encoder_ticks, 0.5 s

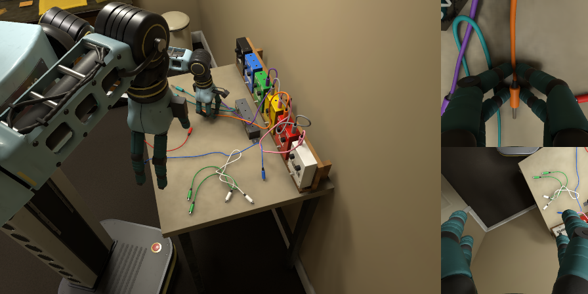R joints 123 21 -92 92 121 -98 -18, 410 -31 445, 0 0 -100, 0 100 0, 112, tips 19 -66 131, 19 66 131, -19 66 131, -19 -66 131. L joints -25 45 17 101 50 -78 71, 338 471 17, 10 -3 -99, -27 -96 0, 0, tips 19 8 132, 19 -9 132, -19 -12 131, -19 13 131. Torso joints 757. Base. Camera 604 -349 888, -17 60 -78, 97 23 -4
3445,2289,996,3093,3424,930,1846,112,19,-66,131,19,66,131,-19,66,131,-19,-66,131,1758,2564,2240,3201,2614,1155,2851,0,19,8,132,19,-9,132,-19,-12,131,-19,13,131,757,0,0,2048

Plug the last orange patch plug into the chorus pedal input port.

3445,2291,996,3094,3425,930,1846,112,19,-66,131,19,66,131,-19,66,131,-19,-66,131,1681,2510,2365,3294,2628,1168,2898,0,19,-10,123,19,17,118,-19,11,120,-19,-10,120,757,0,0,2048
